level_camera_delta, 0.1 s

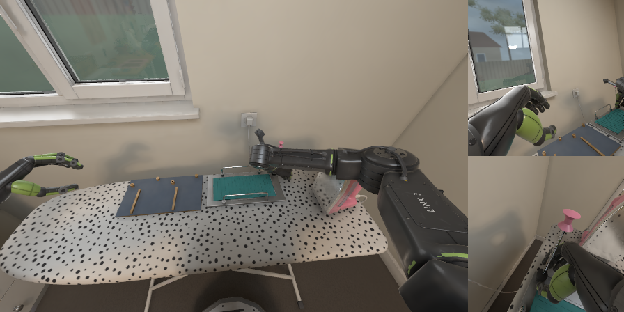R 178 535 484, -4 92 38, 99 -1 11, 36, tips 13 21 123, 22 72 125, 4 72 125, -13 71 122, -28 74 109. L -409 336 282, 64 63 44, -6 60 -79, 36, tips 15 -22 124, 21 -73 126, 4 -72 125, -13 -73 121, -28 -75 109. Base. Head -6 43. Camera 1432, 0 68 73, 100 0 0

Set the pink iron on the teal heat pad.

R504479490503476501501t502499501i500500500m500500500r500502500l500501500 L500500500500500500501t500500500i500501499m500500500l500500500 B500500500 E499500
